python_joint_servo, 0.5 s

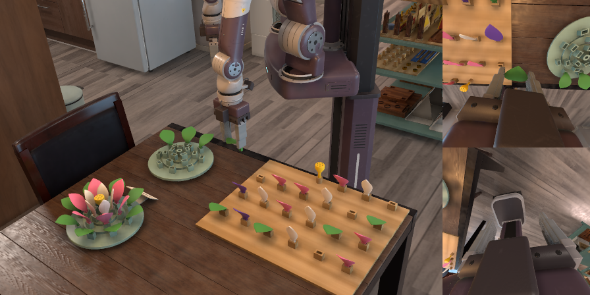R joints -11 8 17 130 0 25 11, 321 -138 212, 0 0 -100, 0 -100 0, 94. L joints 36 8 35 122 -5 14 12, 265 343 152, -1 2 -100, 69 -73 -2, 48. Torso joints 707. Base. Camera 239 1498 872, 5 -84 -54, -100 -1 -7
right.servo_j([-0.196, 0.145, 0.295, 2.269, -0.004, 0.434, 0.200])
right.gripper.move(0.094)
left.servo_j([0.628, 0.138, 0.619, 2.135, -0.091, 0.250, 0.216])
left.gripper.move(0.048)
torso.move(0.707)
base.move(0.000, 0.000, 0.000)

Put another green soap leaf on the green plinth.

right.servo_j([-0.195, 0.145, 0.295, 2.269, -0.002, 0.434, 0.196])
left.servo_j([0.250, 0.362, 0.513, 1.838, -0.039, 0.429, 0.039])
left.gripper.move(0.038)
